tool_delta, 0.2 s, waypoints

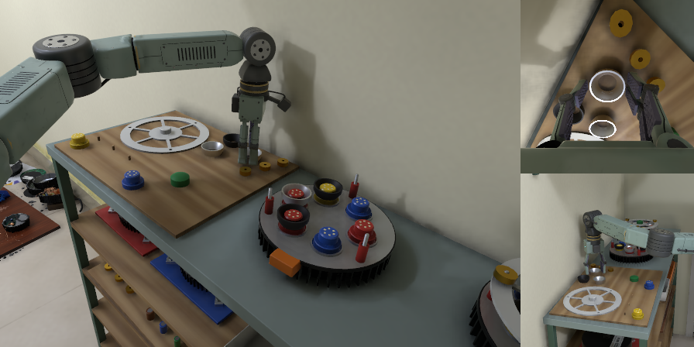R 3 402 797, 0 100 0, -12 0 -99, 64. Base. Camera 433, 3 50 86, 100 -7 0

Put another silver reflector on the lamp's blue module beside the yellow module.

R500500500500500500486 B500500500
